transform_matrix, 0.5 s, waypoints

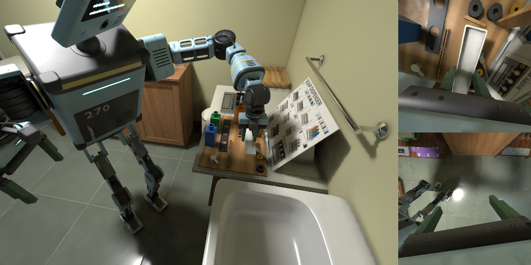R 363 -274 296, 10 12 -99, 75 -66 -1, 110. L 546 380 104, 1 0 -100, 77 63 0, 39. Base. Camera 823 -210 657, -54 54 -64, 72 70 -1
right matrix: 0.650 0.753 0.100 0.363 0.743 -0.658 0.123 -0.274 0.159 -0.006 -0.987 0.296; gripper: 0.110
left matrix: -0.633 0.774 0.008 0.546 0.774 0.633 -0.002 0.380 -0.007 0.005 -1.000 0.104; gripper: 0.039
base: 0.000 0.000 0.000

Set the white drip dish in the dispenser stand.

right matrix: 0.650 0.753 0.100 0.363 0.743 -0.658 0.123 -0.273 0.159 -0.006 -0.987 0.296
left matrix: -0.620 0.784 0.003 0.492 0.784 0.620 0.005 0.429 0.002 0.005 -1.000 0.171; gripper: 0.032
